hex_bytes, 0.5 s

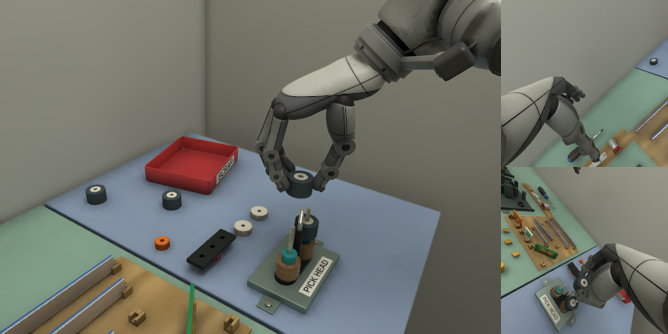R 72 224 391, 0 100 0, -99 0 14, 24, tips 15 31 134, 25 71 135, 6 71 135, -11 66 132. L -328 120 156, 0 100 0, 74 0 -68, 104, tips 9 10 133, 25 -112 135, 6 -113 135, -11 -113 131. Base. Camera 1220, 3 48 88, 100 -5 0

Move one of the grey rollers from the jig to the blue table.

35870DA1E8087F49EEE858008008007FD7F47FA8007F17FF8008008008048027FE800800800000800800800800800800800800800800800800800800800
